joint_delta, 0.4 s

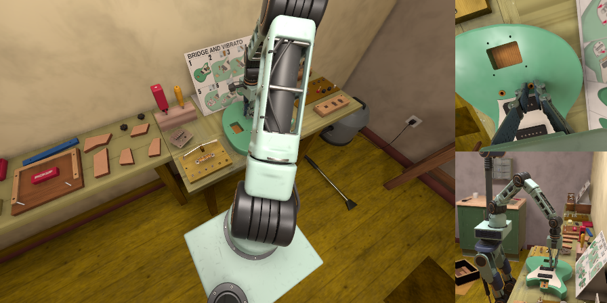R joints 39 45 9 92 -9 44 -116, 488 -291 45, 0 0 -100, 100 0 0, 15. Torso joints 417. Base. Camera -19 101 668, 48 -27 -83, -49 -87 0

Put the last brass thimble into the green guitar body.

R501499501502501499499510 B500500500
